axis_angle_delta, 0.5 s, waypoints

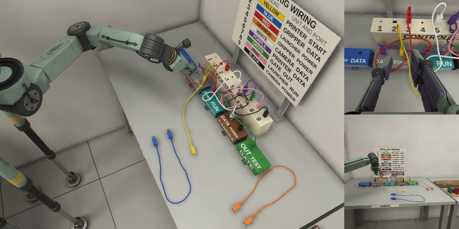R 847 25 149, 68 10 -72, 14 -99 0, 35. Base. Camera 523 -655 896, 19 54 -82, 94 -33 0

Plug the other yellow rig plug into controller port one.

position: -2.3 -7.8 6.1; rotation: -0.27 0.84 0.48 38.1; gripper: 5.6
base: 0.0 0.0 0.0
